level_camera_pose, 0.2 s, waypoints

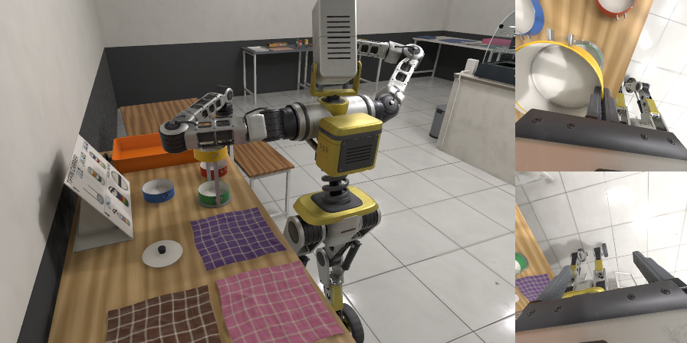R 327 388 1427, 0 100 0, 93 0 37, 110. L -127 531 1188, 1 100 0, 93 -1 36, 4. Base. Camera 760, 0 48 88, 100 0 0
R582597607500600500593500537110 L468633547501600500593499536004 B500500500

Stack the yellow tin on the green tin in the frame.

L468636547499600500593501536000
